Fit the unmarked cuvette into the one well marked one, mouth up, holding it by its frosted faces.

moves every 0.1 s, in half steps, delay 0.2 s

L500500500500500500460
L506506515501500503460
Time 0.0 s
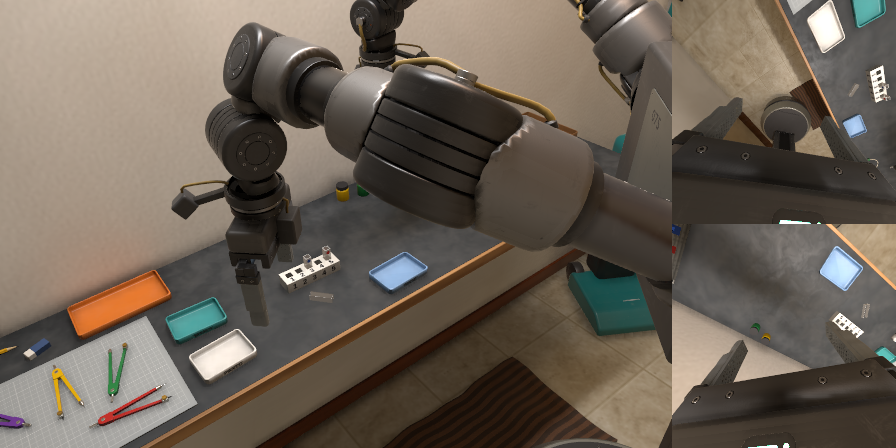C537 R510629506500600500481500402110e568541524 L468625387500600500519500598110e512552344

L511516538502500505460e506490515
L517530567501502510460e508490527
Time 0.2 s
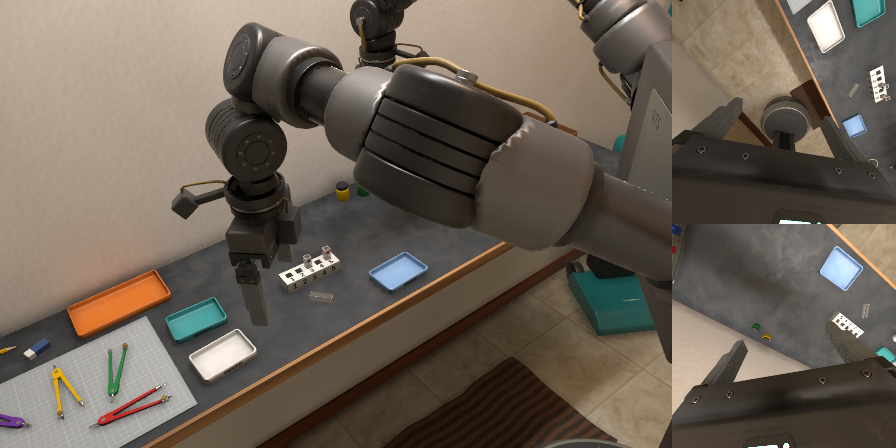C537 R510629506500600500481500402110e568541524 L468625387500600500518500598110e512552344

L525542587502504513460e503502536
L529552599505504516460e495520541
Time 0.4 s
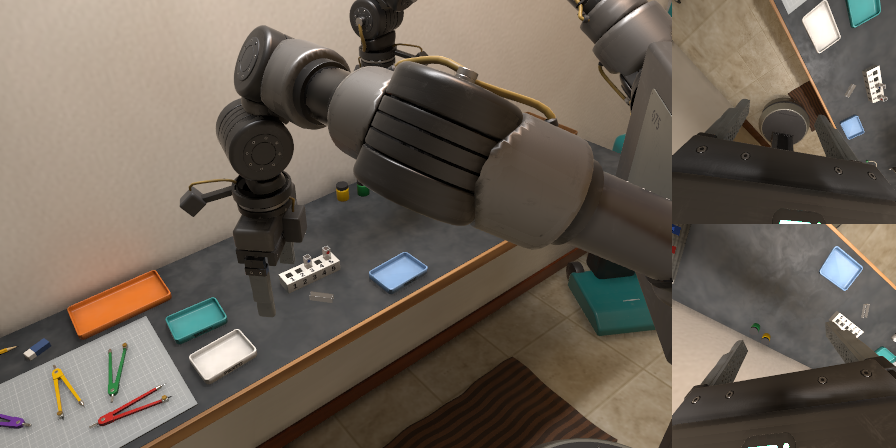C537 R510629506500600500481500402110e568541524 L469627391498600500518500598085e512552345

R500500500 L528558601505502519469
L528562598505502519500
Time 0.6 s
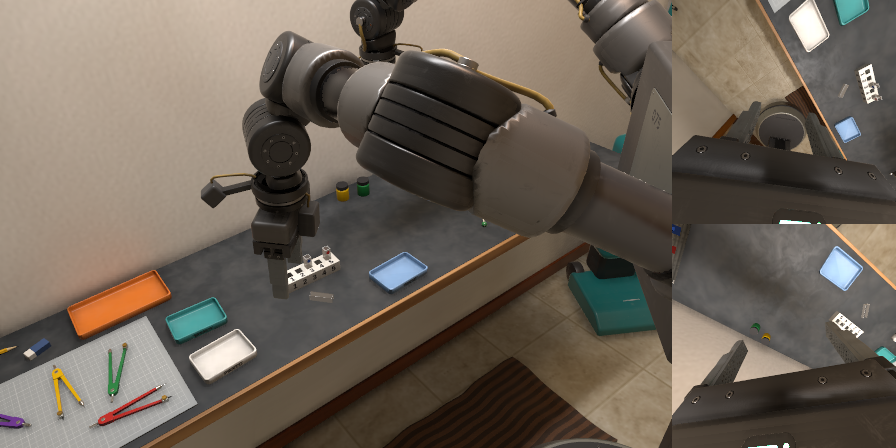C537 R510629506500600500481500402110e568541524 L472631401493600501520500598056e513552349

L525564594505504519500
L526568593505504519500
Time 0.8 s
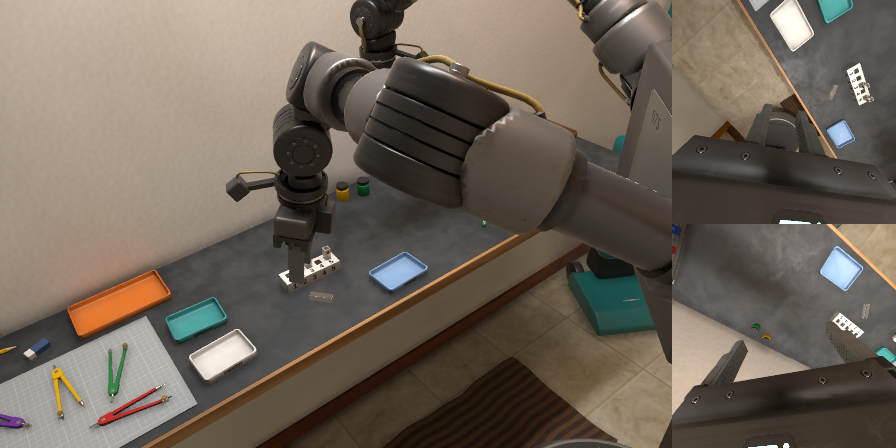C537 R510629506500600500481500402110e568541524 L475637411486599503521500598032e512555354

L526572593505504519500e495562566
L524576589505504519500e493582565
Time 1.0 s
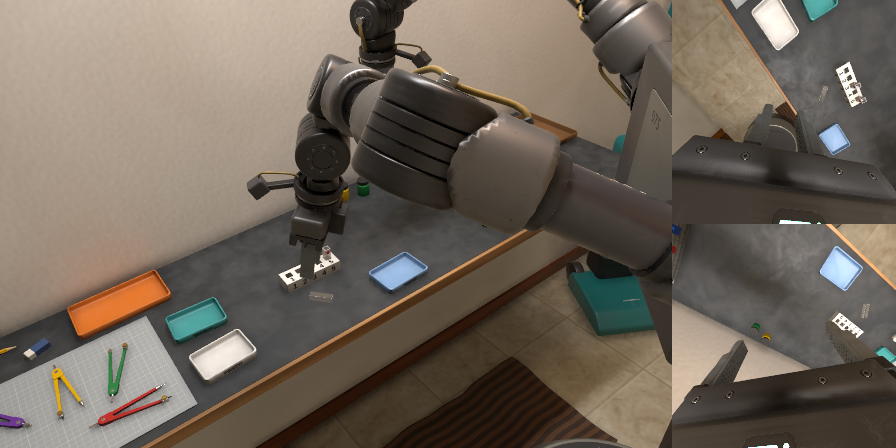C537 R510629506500600500481500402110e568541524 L477644420480598505522500598032e512559360

L519582581504504521500e495596562
L515588572504502521500e502596558
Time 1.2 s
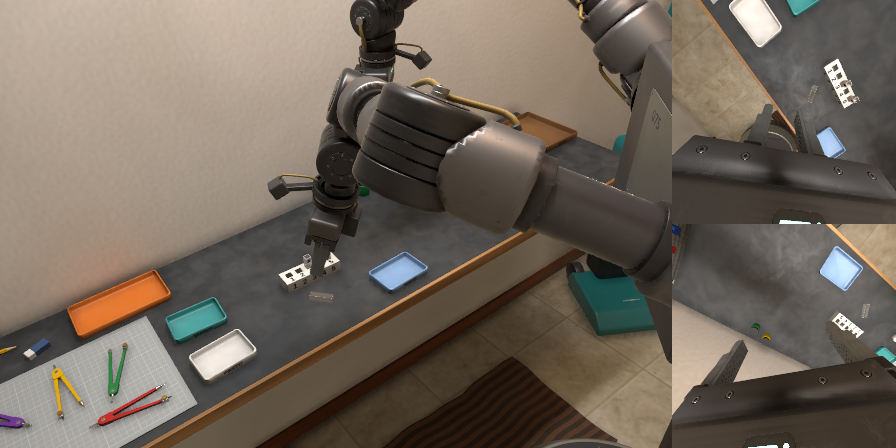C537 R510629506500600500481500402110e568541524 L480651429474596506523500597032e512564366

L509590562505502519500e507592557
L503584548503502515500e512572541
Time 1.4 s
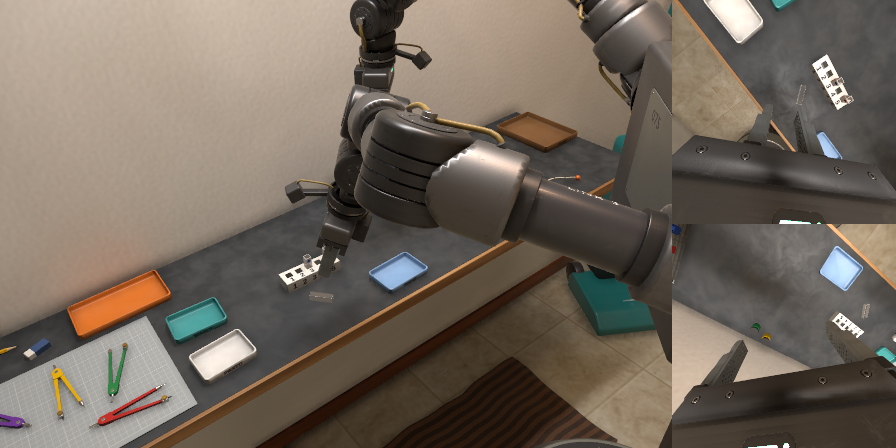C537 R510629506500600500481500402110e568541524 L482660437468594508524500597032e511574373

L498572529501502510500e509560525
L496546511502502505500e502540513
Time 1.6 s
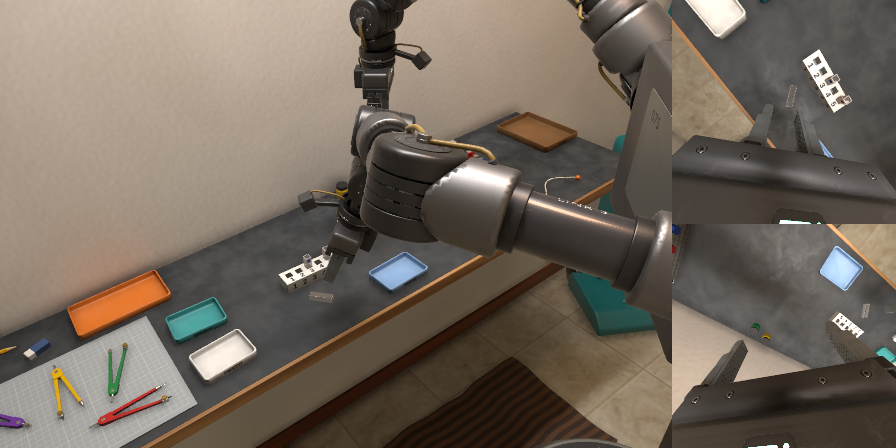C537 R510629506500600500481500402110e568541524 L483669443462592510525500597032e512583379

L496522503e499522502
Le498508499
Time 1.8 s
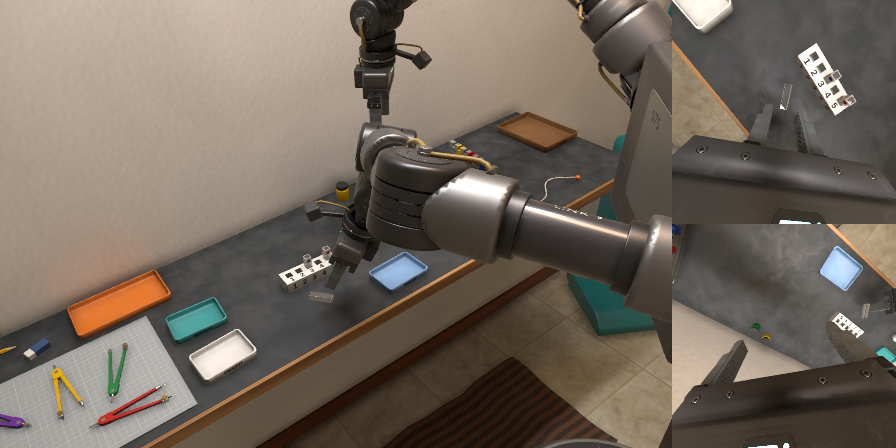C537 R510629507500600500481500402110e568541524 L483675446460591510525500597032e513589382

hold
hold
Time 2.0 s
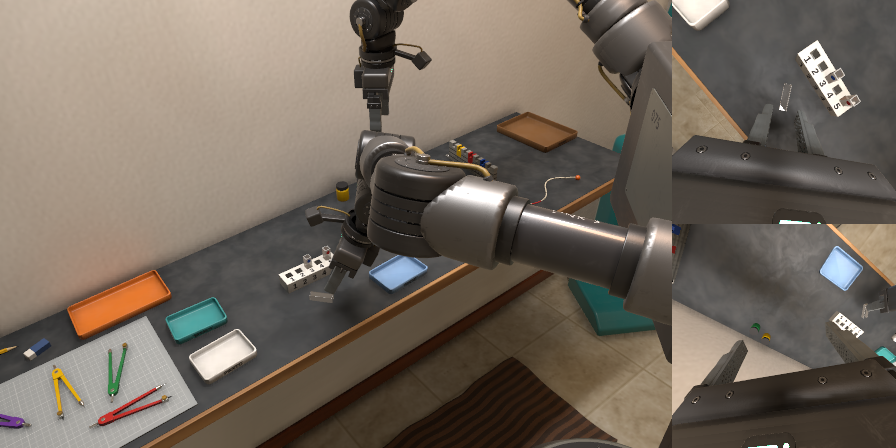C537 R510630506500600500481500402110e568541524 L483677446459591511526500597032e513592383

hold
hold
hold
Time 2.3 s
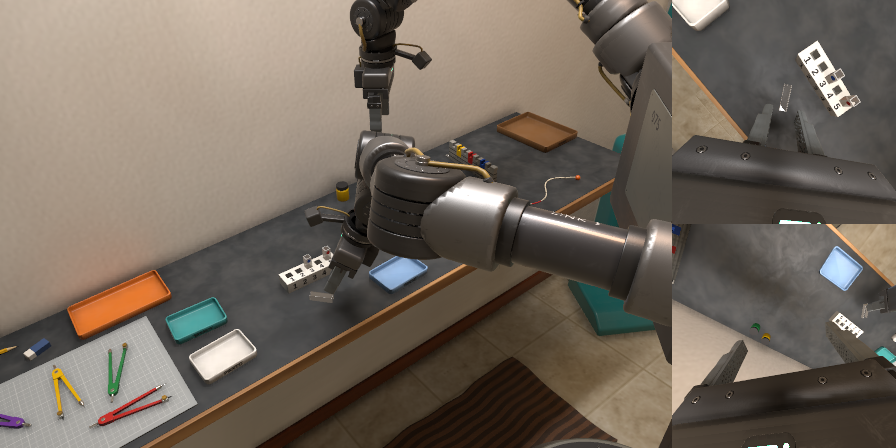C537 R510629506500600500481500402110e568541524 L483677446459591511526500597032e513592382

L495518502e499522502
L488534505e500546500
L486544504e502558501
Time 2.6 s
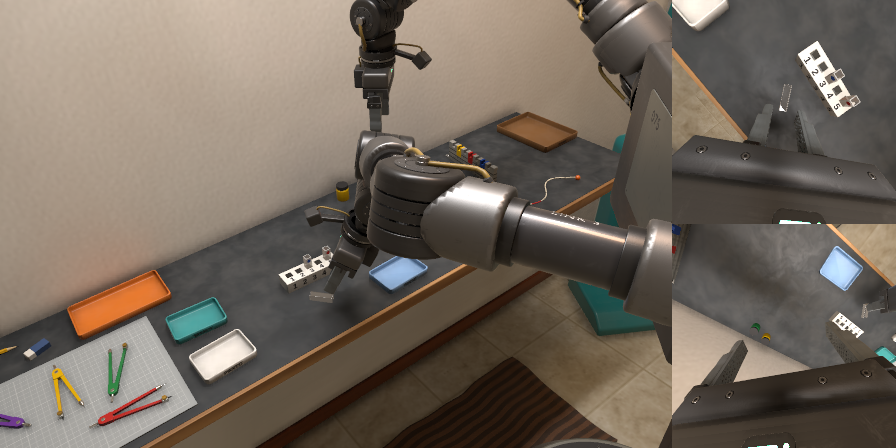C537 R510629506500600500481500402110e568541524 L482677446459591511526500597032e513592382

L487542502e503550502
L493532501e503536502
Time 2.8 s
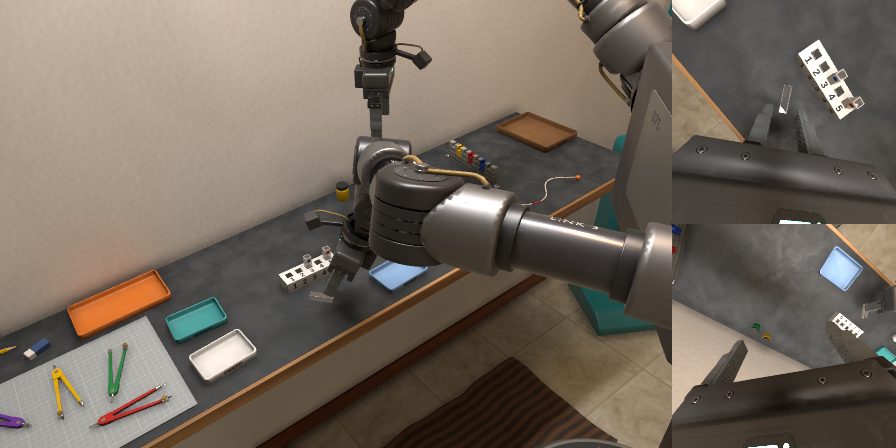C537 R511629506500600500481500402110e568541524 L481680447459591511526500597032e513596382

L497520501e501520498
hold
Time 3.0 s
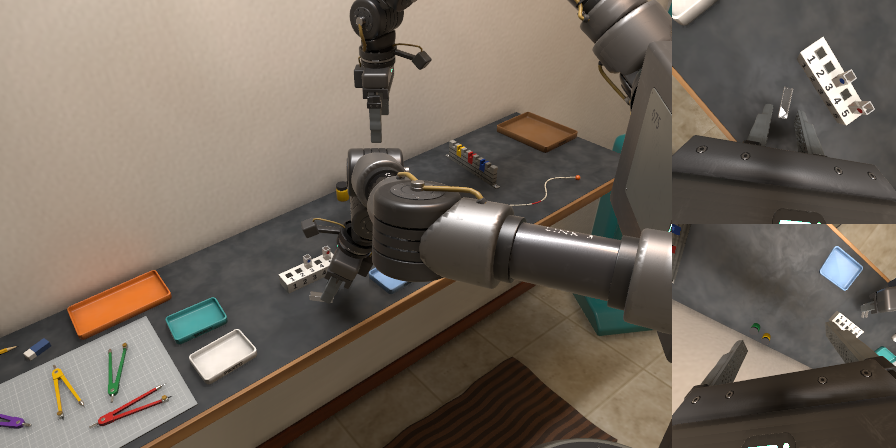C537 R510629506500600500481500402110e568541524 L480684447459591511526500597032e513601383

hold
L500500500
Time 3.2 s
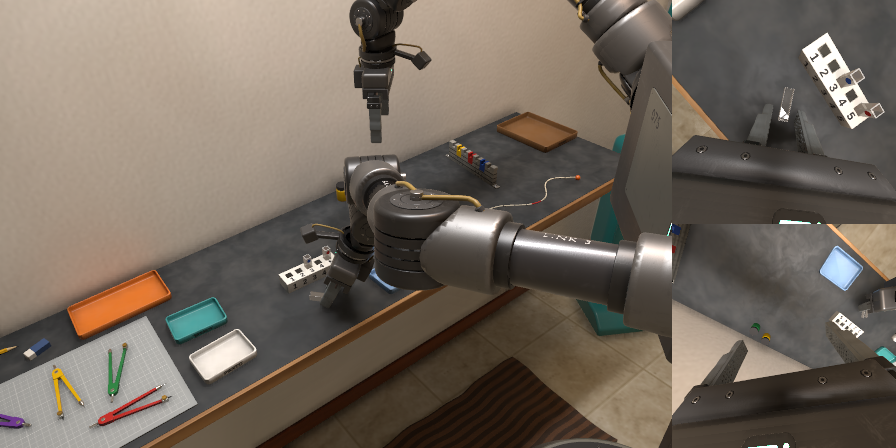C537 R510630506500600500481500402110e568541524 L480687447459591511526500597032e514604383

L500500500500500500476
L500500500
